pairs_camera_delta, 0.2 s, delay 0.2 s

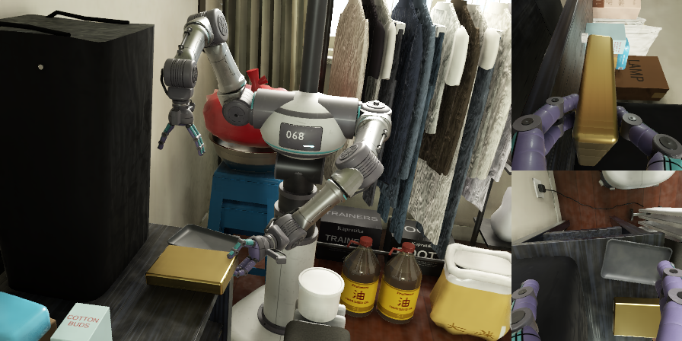R -172 -52 1065, -6 92 39, 98 12 -15, 83, tips 0 -50 96, 8 49 97, -8 49 97. L -48 184 927, -71 27 -65, -1 -93 -38, 22, tips 0 16 95, 8 -17 97, -8 -17 97. Camera 581, 6 -92 -39

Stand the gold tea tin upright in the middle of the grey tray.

R: position x=+0 y=+0 z=+0 | L: position x=+3 y=-34 z=-11 rotation rx=-5.2 ry=+15.5 rz=-4.5 grip=-15 thumb thumb_x=+0 thumb_y=-32 thumb_z=-22 index index_x=+0 index_y=+29 index_z=-16 middle middle_x=+0 middle_y=+30 middle_z=-16
